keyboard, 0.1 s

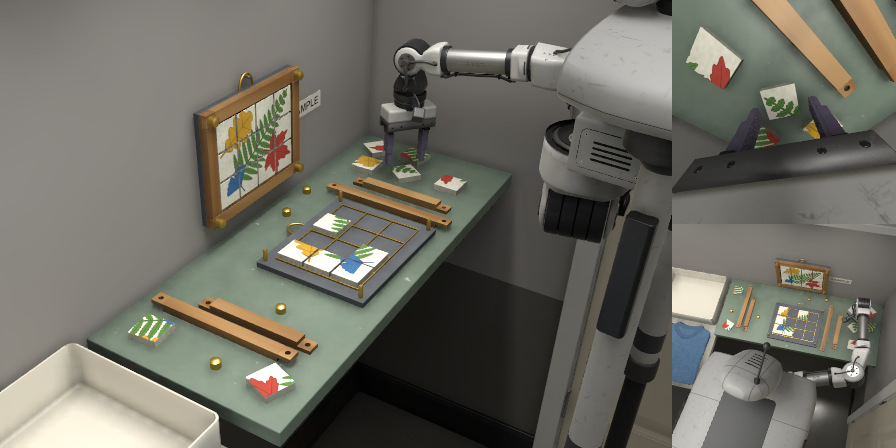R 164 773 1533, -1 100 -2, -93 -2 -36, 66. Base. Camera 827, 1 53 85, 100 -2 0

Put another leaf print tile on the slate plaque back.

> a1 f2
